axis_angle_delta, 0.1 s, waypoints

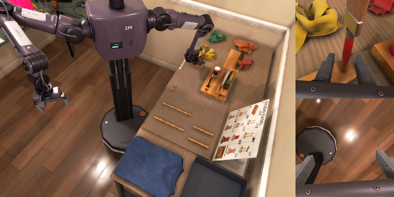R 321 -400 1159, 0 0 -100, 0 -100 0, 110. L -74 702 856, -21 79 -58, 97 25 0, 36. Base. Camera 999 -154 2000, -57 21 -80, 30 95 3

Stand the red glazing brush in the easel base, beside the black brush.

right position: 0.0 -0.1 0.0; rotation: -0.41 0.19 -0.89 0.3
left position: 0.1 0.1 0.0; rotation: 0.95 -0.25 0.20 0.1; gripper: 0.0
base: 0.0 0.0 0.0
